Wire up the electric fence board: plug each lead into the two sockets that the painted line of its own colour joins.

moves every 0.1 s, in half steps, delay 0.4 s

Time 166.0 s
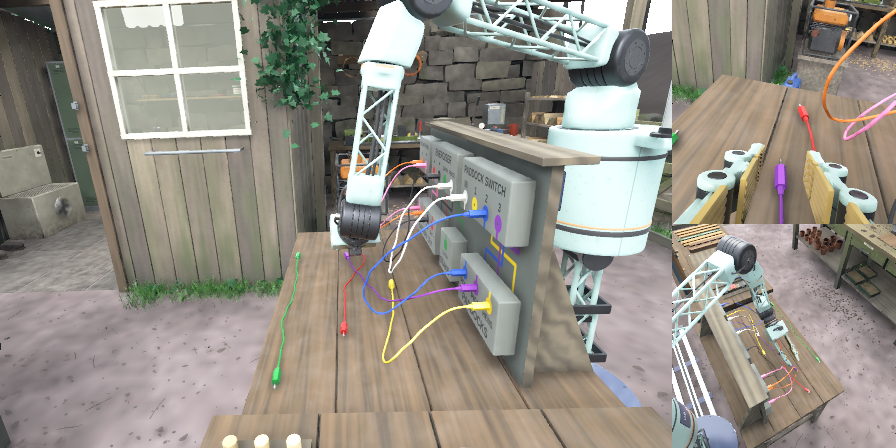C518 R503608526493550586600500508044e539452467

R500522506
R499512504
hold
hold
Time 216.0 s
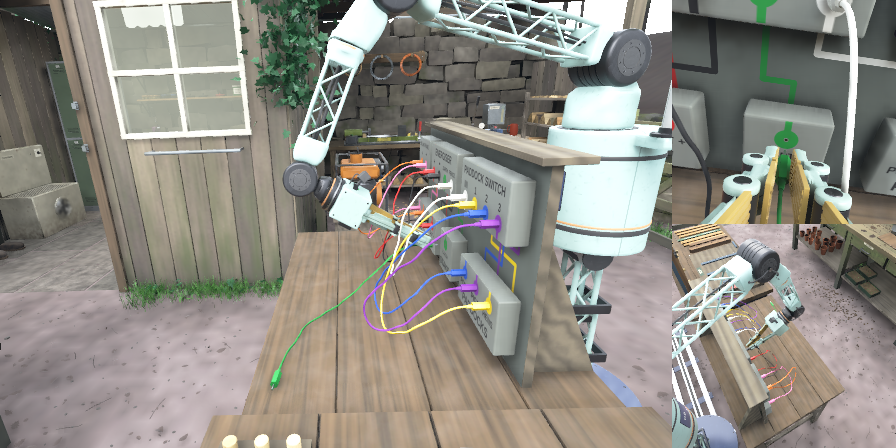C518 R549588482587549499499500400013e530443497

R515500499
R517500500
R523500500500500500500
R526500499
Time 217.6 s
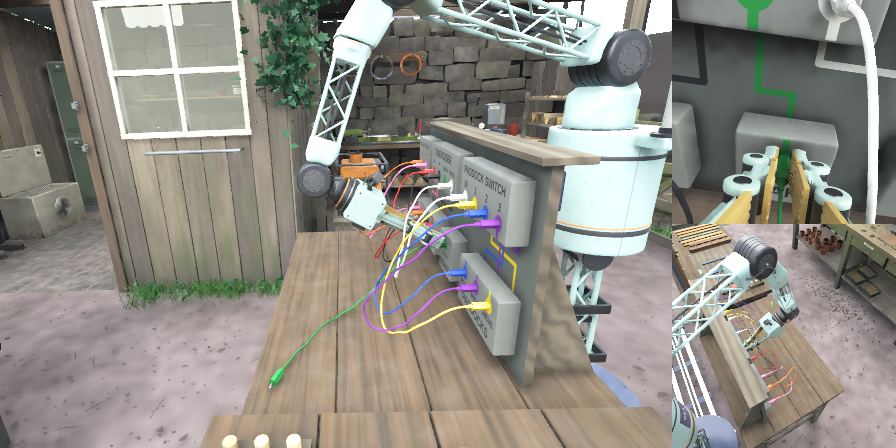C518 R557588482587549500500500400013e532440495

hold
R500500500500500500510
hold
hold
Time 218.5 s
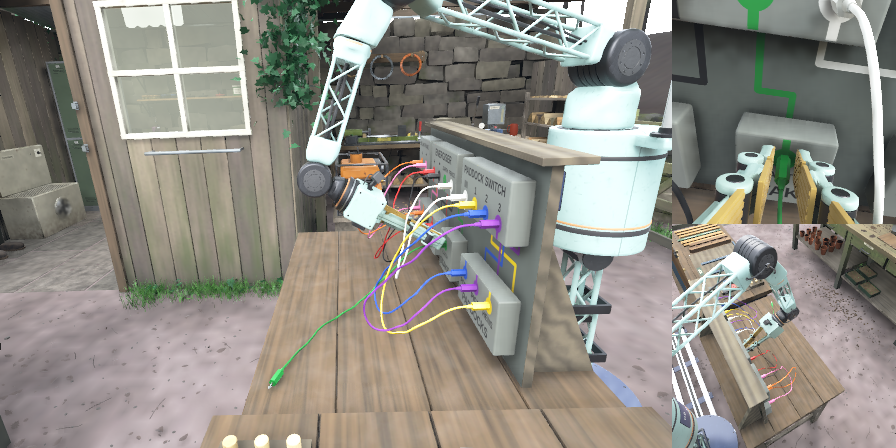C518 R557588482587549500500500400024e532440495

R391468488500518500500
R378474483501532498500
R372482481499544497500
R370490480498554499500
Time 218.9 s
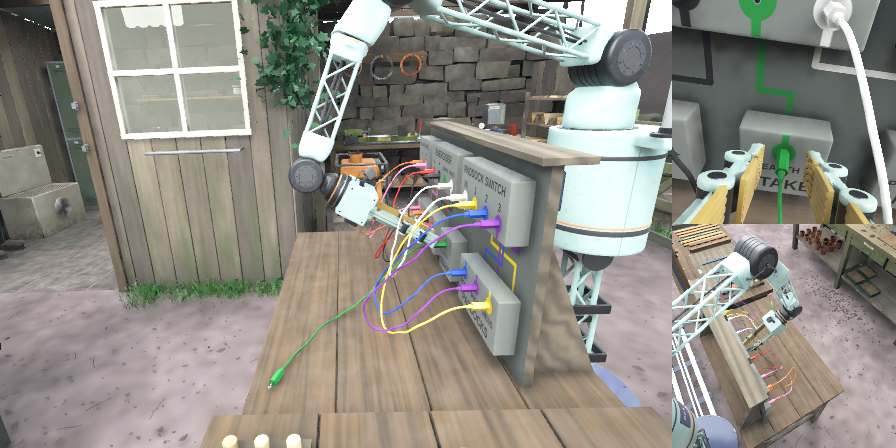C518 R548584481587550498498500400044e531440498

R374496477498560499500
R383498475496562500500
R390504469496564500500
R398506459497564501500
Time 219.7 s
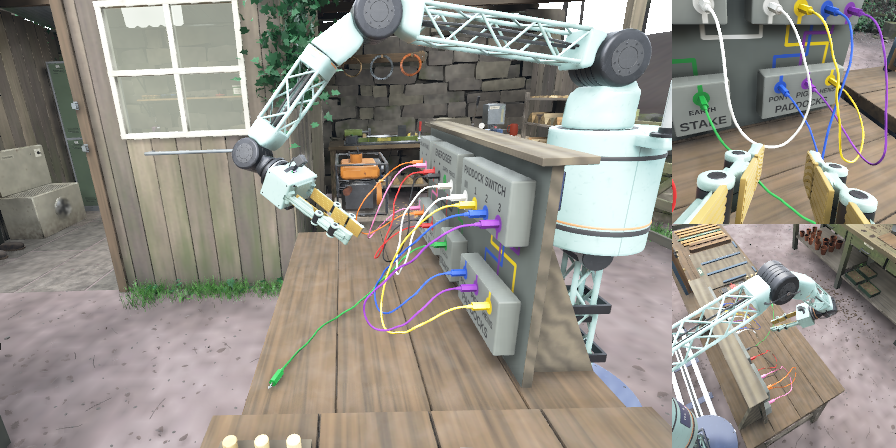C518 R497579472569549447438502422044e524455524

R450514402499564504500
R462516393501562503500
R475520392501560503500
R482528395503554503500
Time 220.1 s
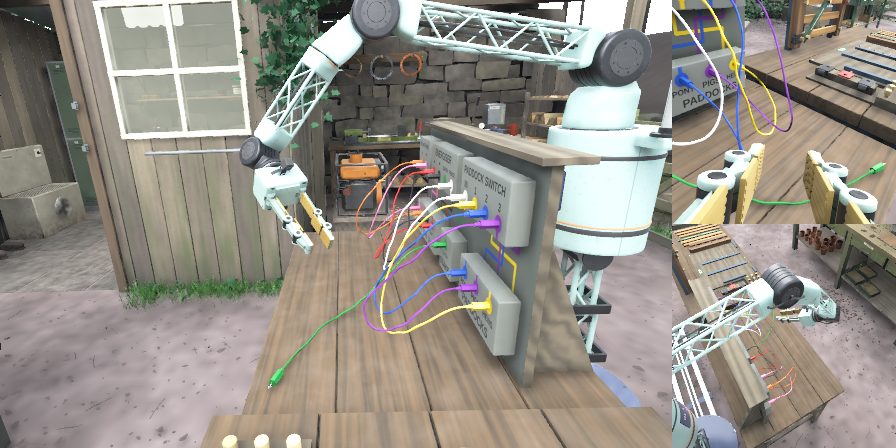C518 R480580458540549423411501454044e525449526

R485538398504550501500
R489550401502546501500
R492562405501542503500
R493570418501532503500
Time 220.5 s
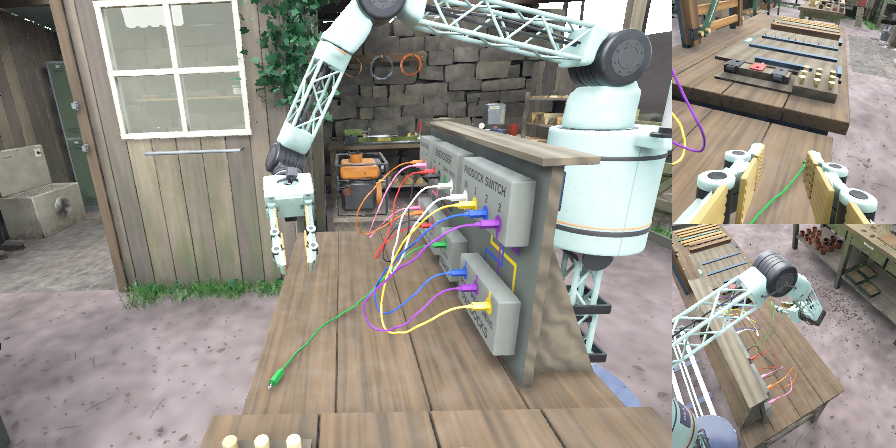C518 R473584435506549413400501494044e528440514

R497570435502520501500
R499560452502510501500
R501550464
R500532478
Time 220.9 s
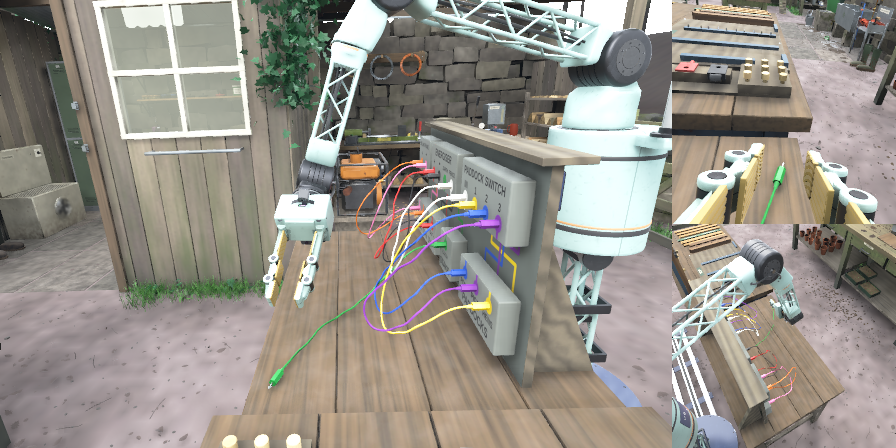C518 R470594415480549415403501523044e530445495

R501516492
hold
hold
R500500500500502500500
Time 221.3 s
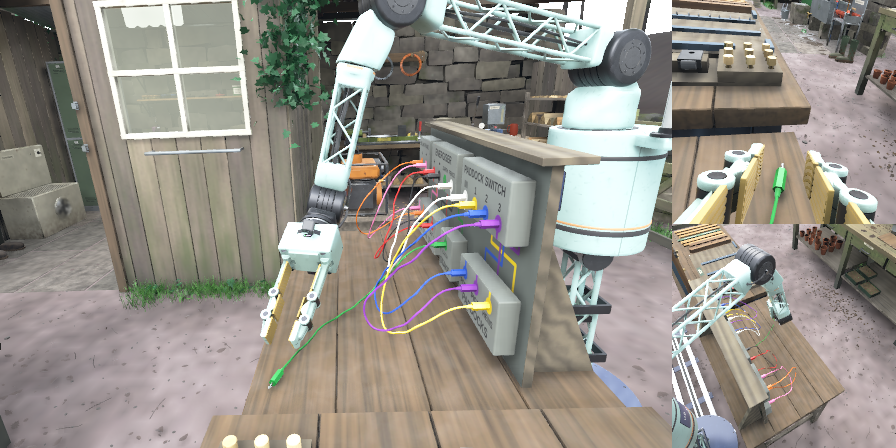C518 R470606406476550417404501529044e530454488

hold
hold
R497516490500504500480
R492532482500508500500
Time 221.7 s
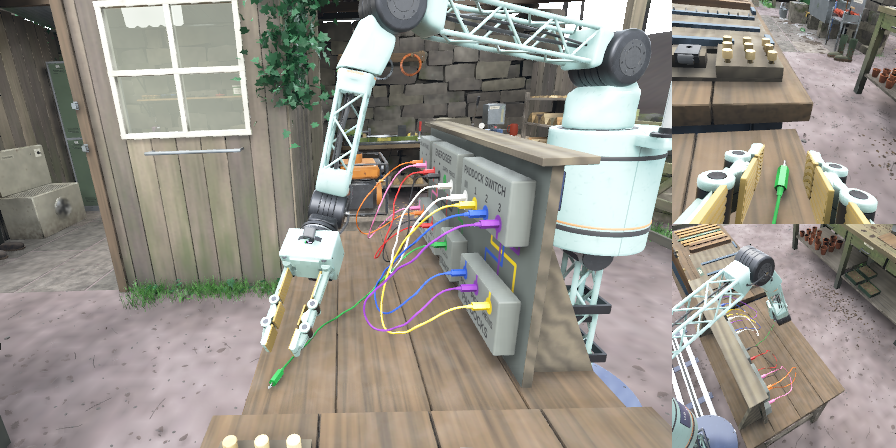C518 R470607405475550417404500529044e530454487

R493538480500508500500
R495534485
R497526492
R496522494
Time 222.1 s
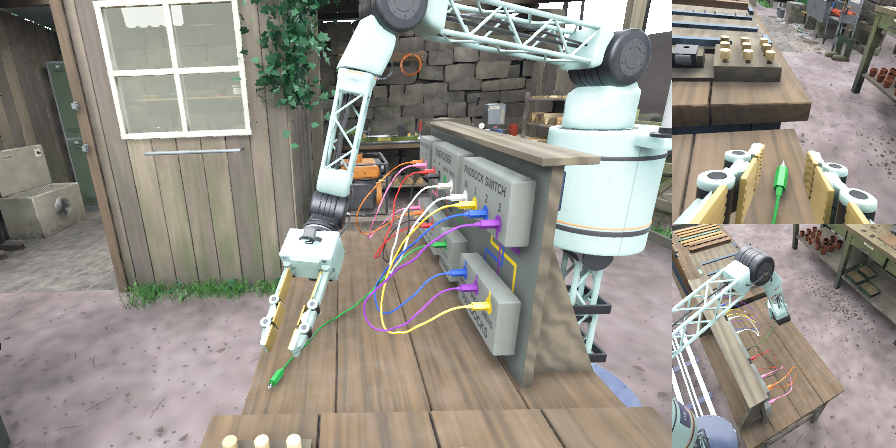C518 R469609404473550418405501531037e531457485

R499512497
hold
hold
R500500500500502500476
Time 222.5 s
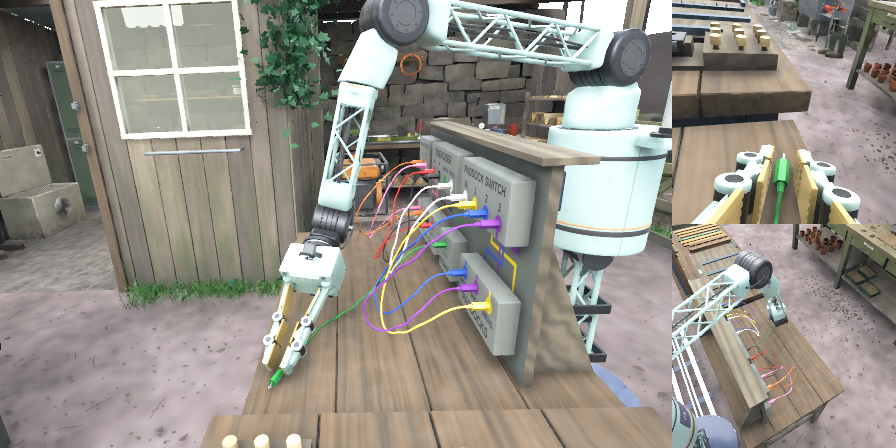C518 R468616401471550418406501534024e530463483

hold
hold
hold
hold
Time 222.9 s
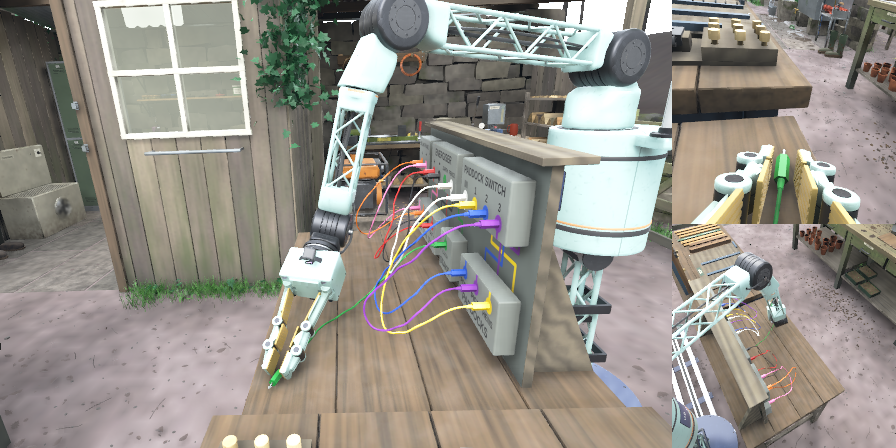C518 R468617401471550418406500534024e530463483

hold
hold
hold
R503472510
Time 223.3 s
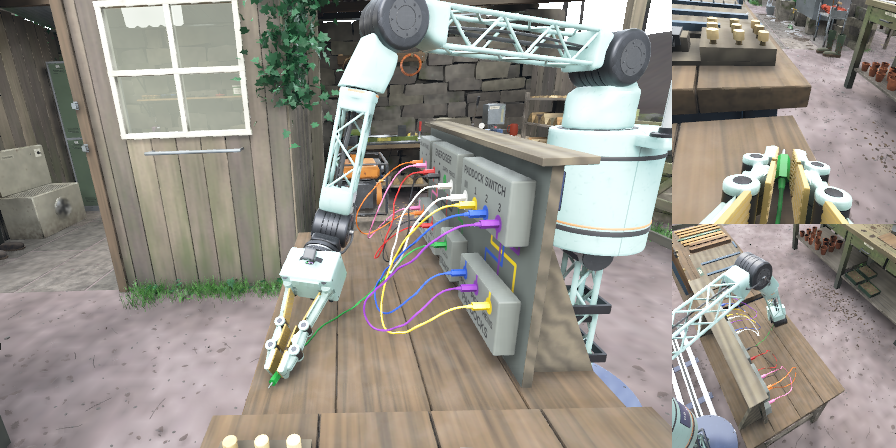C518 R468617401470550419406501535013e531463482

R509444523500498500500
R515416544502490501500
R515406561500480500500
R517404577499466497500
R519408584499456497500
R520416587499452497500
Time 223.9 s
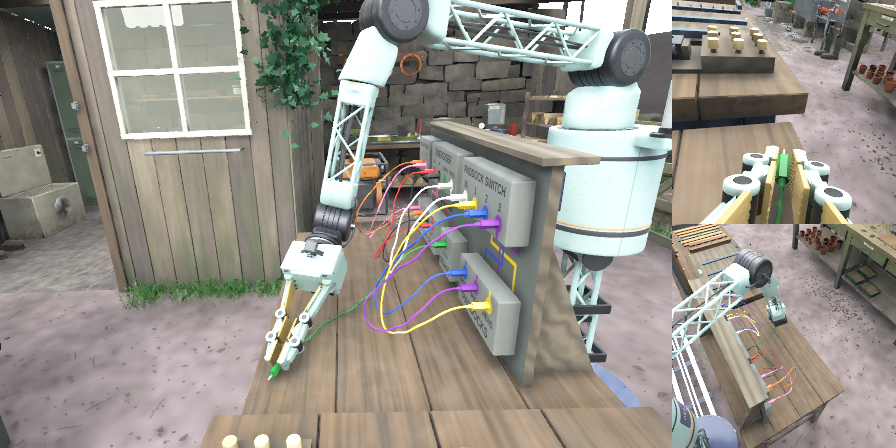C518 R469609404470549419406500535013e531453486

R520424587499450497500
R522428588499448497500
R526432594499442497500
R534432596499438497500
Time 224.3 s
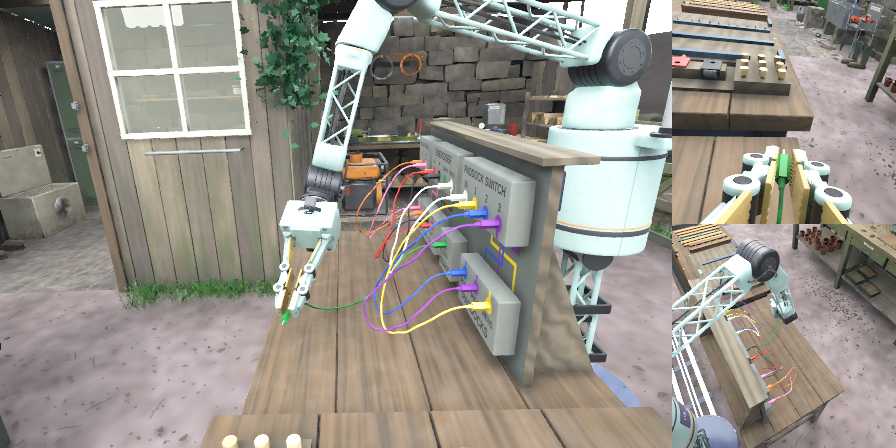C518 R473589420488550414401499513013e530438504

R543436596499436497500
R551442590500436496500
R559450587500436496500
R564456584500436496500
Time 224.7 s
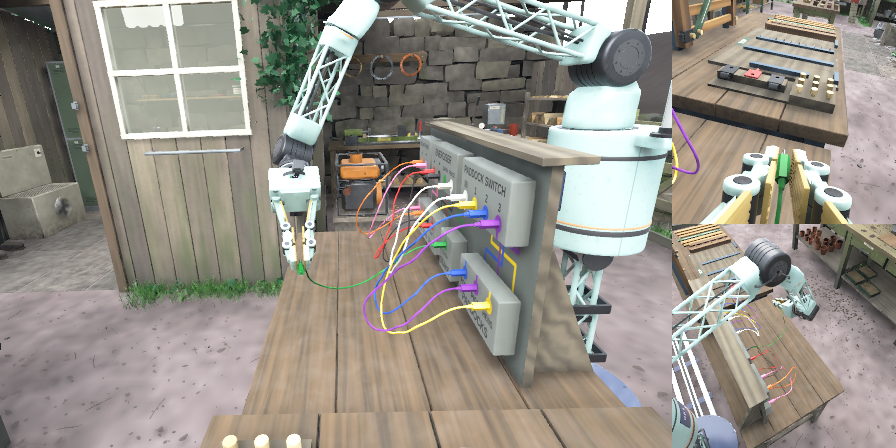C518 R478574438520551416403499476013e529434518

R572460581500436496500
R581462578501434496500
R590466577501434496500
R598470578503434497500
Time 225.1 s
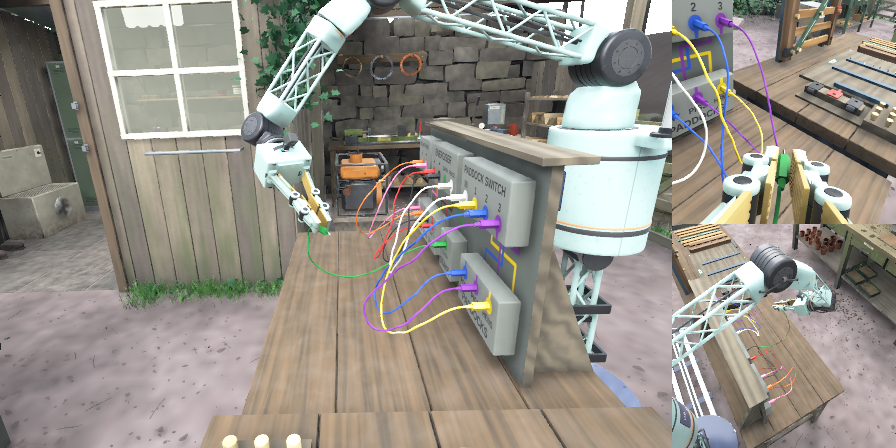C518 R489562457553551432422499438013e528436522

R606472577503436497500
R613476569503440497500
R612478560503448497500
R605484549505458498500
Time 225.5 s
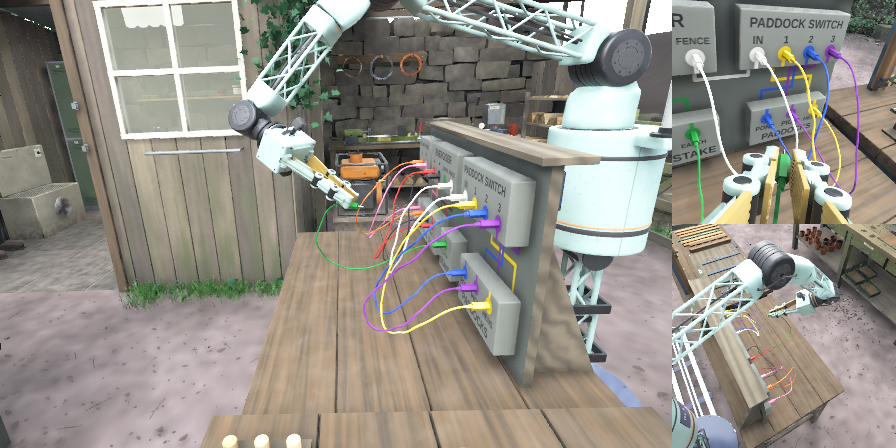C518 R507554474576551460454498411013e530431517

R594490534505472498500
R581494523503482499500
R566498512
R549500506
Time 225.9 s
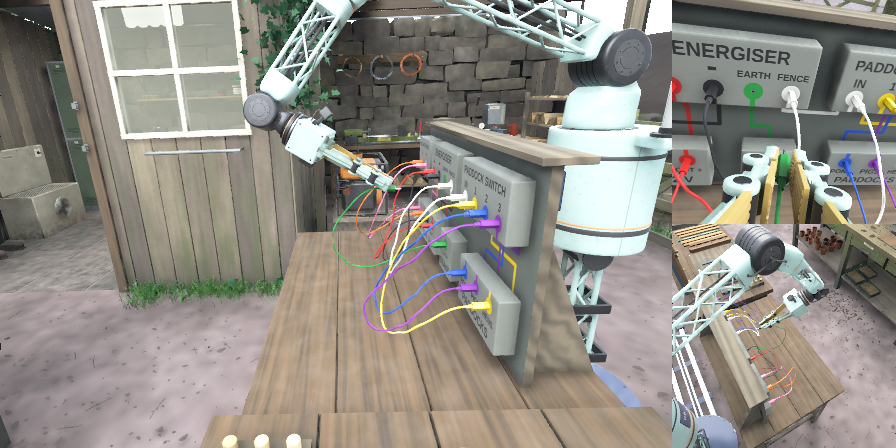C518 R530549487586551489489498401013e537417509

R523500502
hold
hold
hold
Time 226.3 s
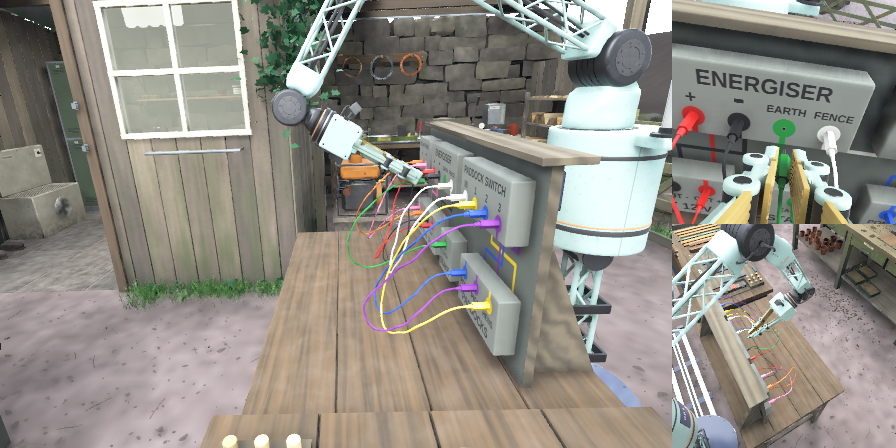C518 R547548492586550499499499400013e541409506

hold
hold
hold
hold
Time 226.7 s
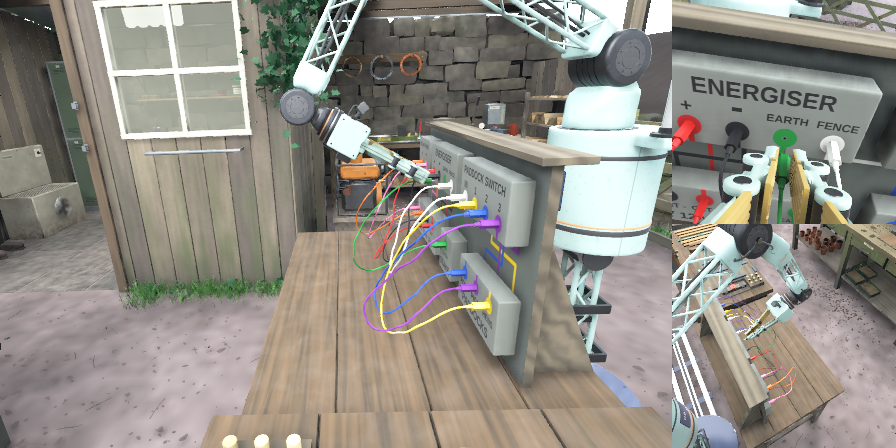C518 R548548492587550499499500400013e541409506

hold
hold
hold
R513500501
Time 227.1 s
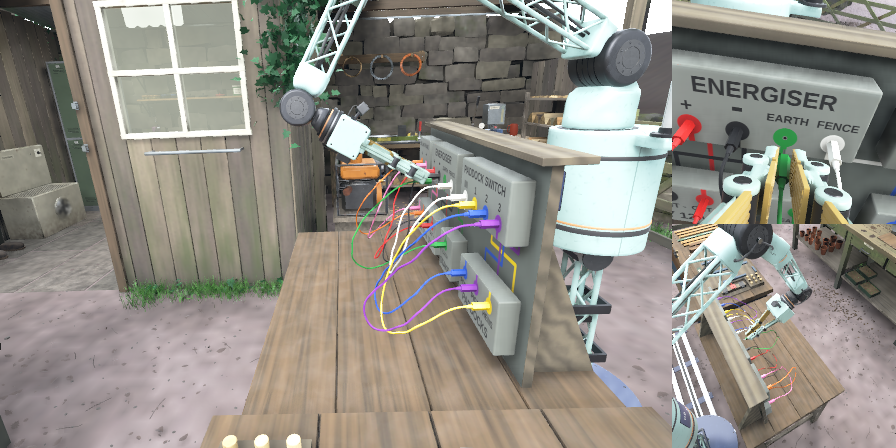C518 R548548492587550499499500400013e541409506

R521502502
R523500500
R517500500
R515500499
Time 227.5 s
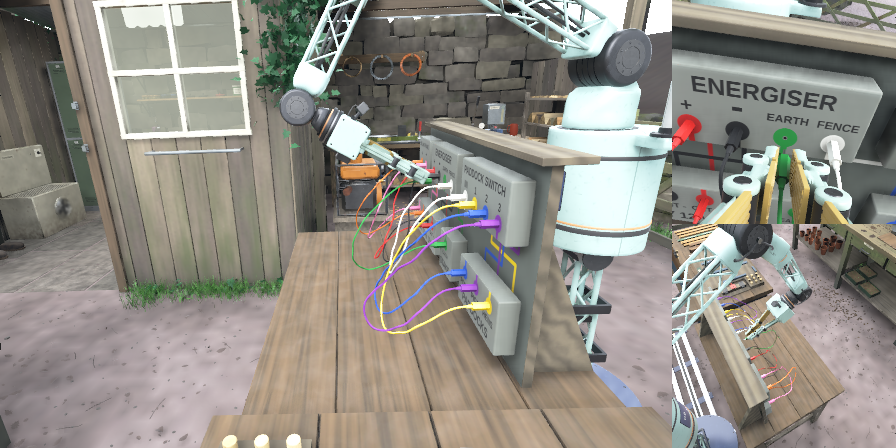C518 R548548492587550499499500400013e542409506

R515500499
R517500500
R522498500
R528500500
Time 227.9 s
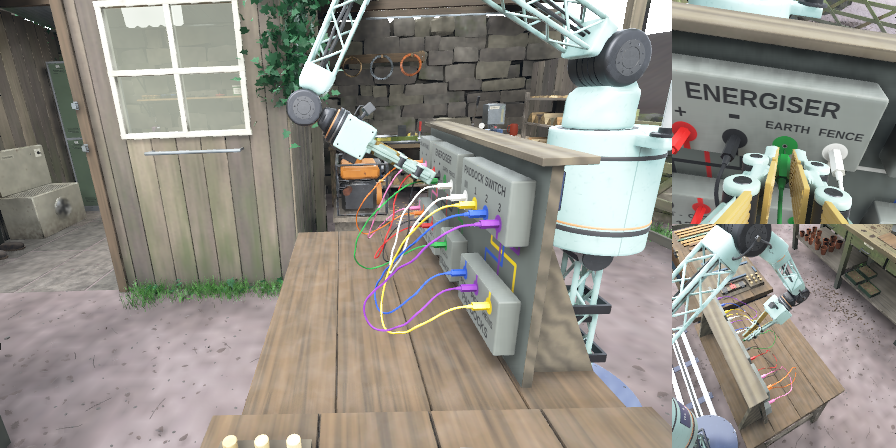C518 R553549492587550499499500400013e543407506

R529500498501500498500
R528500500
hold
R506500500
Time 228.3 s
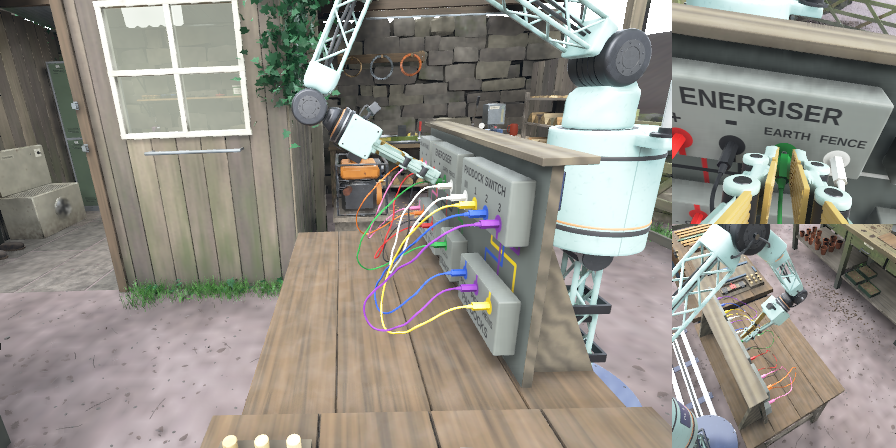C518 R556549492586551499499500400013e544404506

R498500499
R496500500
hold
R496500499
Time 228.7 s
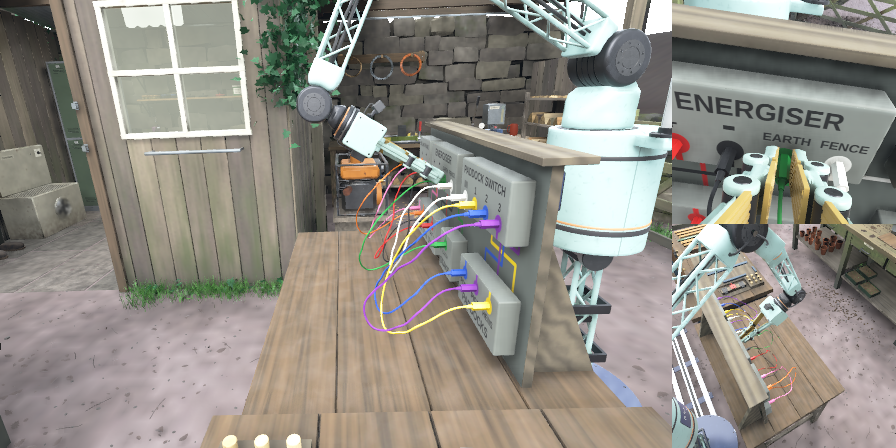C518 R557548492585552499499500400013e545404505

hold
hold
hold
hold
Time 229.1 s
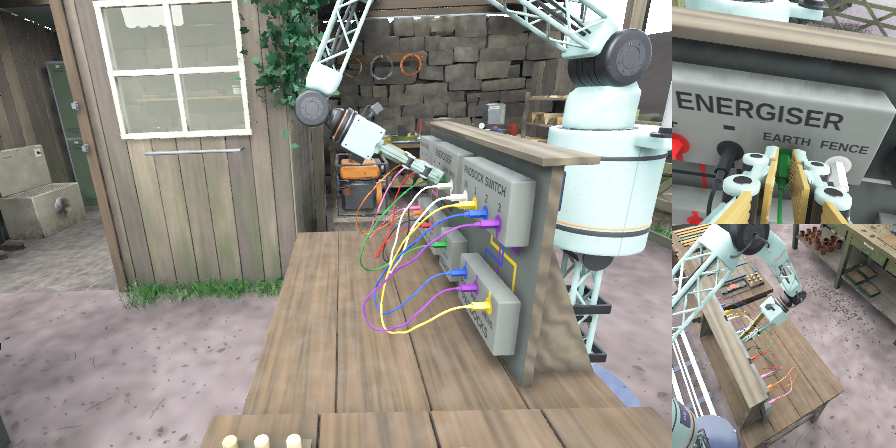C518 R557549492587550499499500400013e544406505

hold
R500500500500500500500
hold
hold
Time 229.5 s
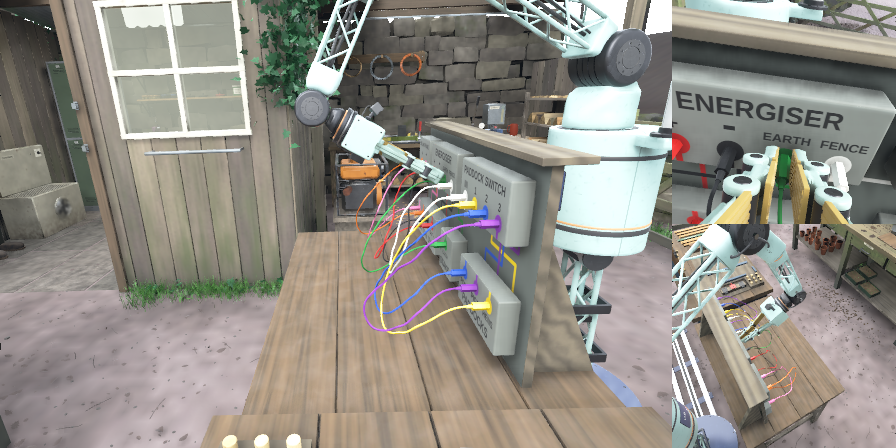C518 R557549492587549499499500400013e543406505

hold
R500500500500500500510
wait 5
R494496500500500500520
R472484500
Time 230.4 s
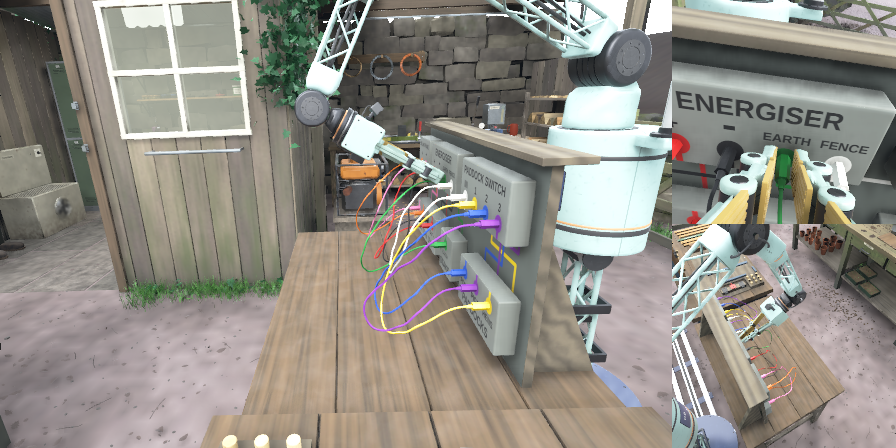C518 R557549492587549499499500400024e544406505

R449466500499500502500
R425450501500502506500
R411436502501506513500
R402426503500508522500
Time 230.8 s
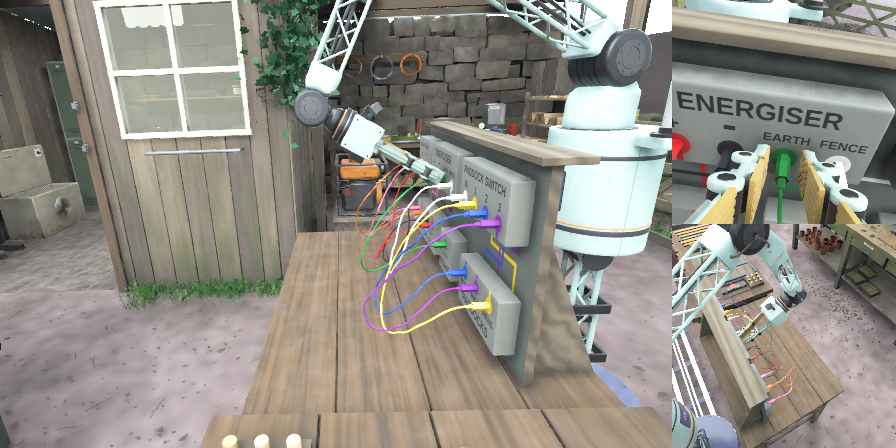C518 R555547492587550500499500400044e543406505

R402418503502510529500
R407412503502512533500
R411412502502512533500
R419418503501512530500
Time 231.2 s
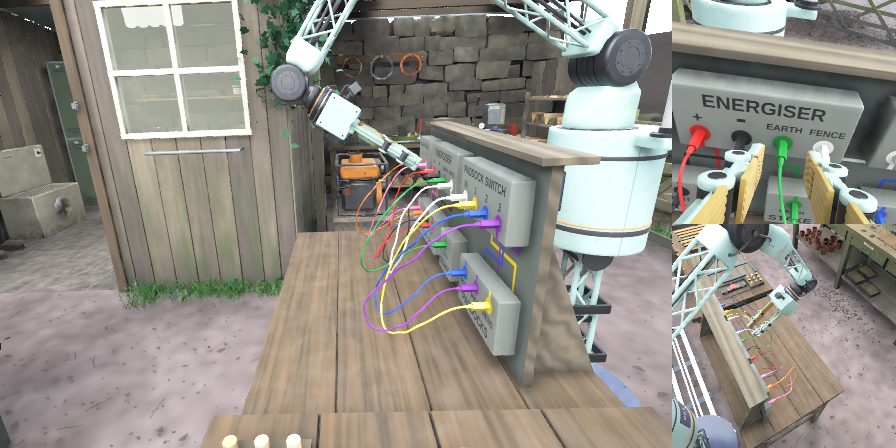C518 R537534492582558497496500400044e547399509

R430426503503510525500
R441438503502506518500
R452452501502504511500
R472476500
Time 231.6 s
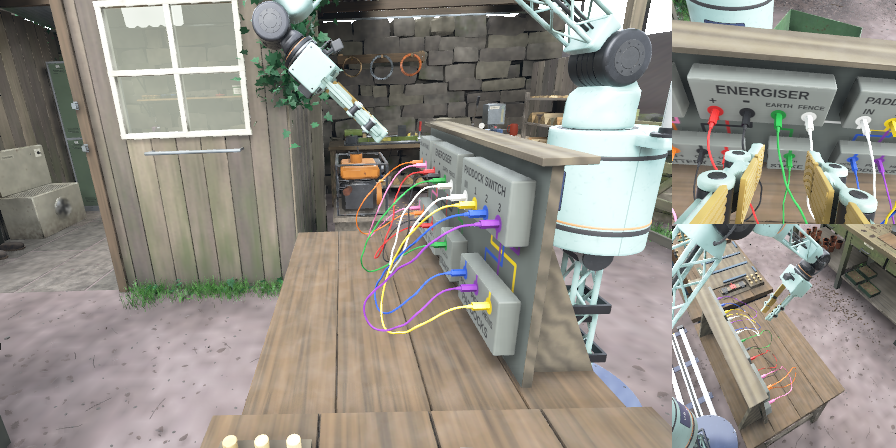C518 R518516492566575492488500401044e557384514

hold
hold
hold
hold
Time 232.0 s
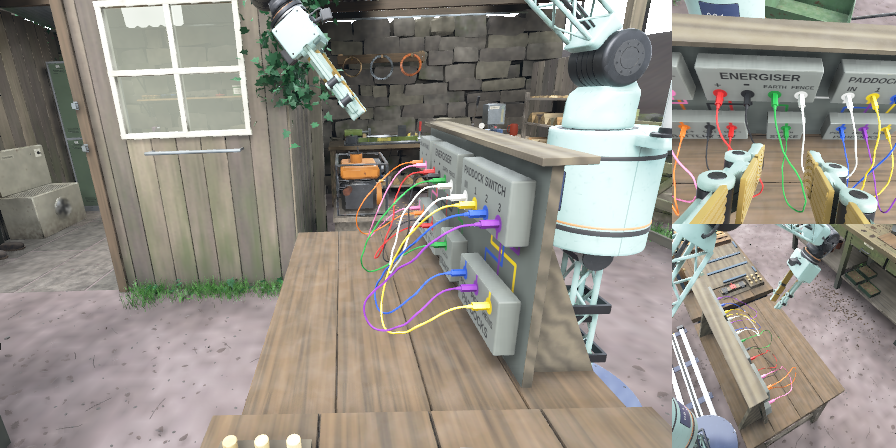C518 R508505493558581491484500401044e560379516

R500500500
hold
hold
hold
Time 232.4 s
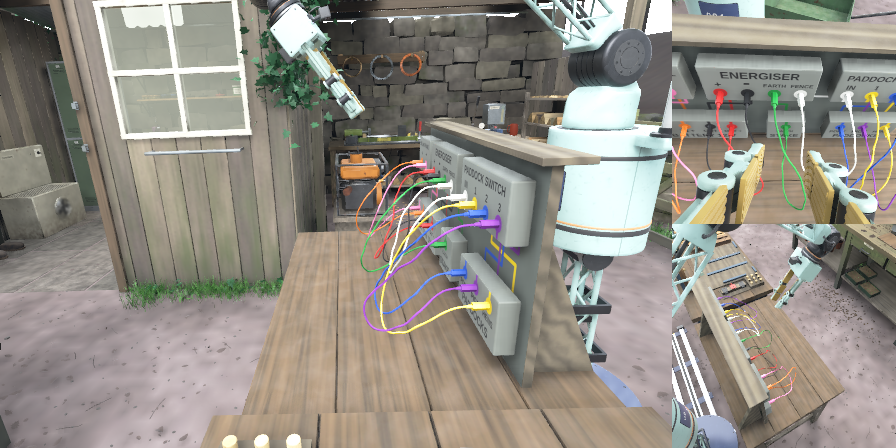C518 R508506493558581491484500401044e560379516

hold
hold
hold
hold
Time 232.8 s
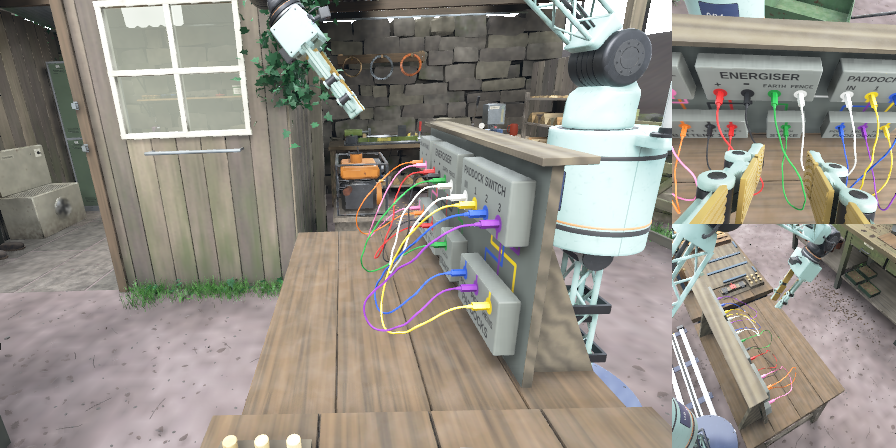C518 R508506493558581491484500401044e560379516

hold
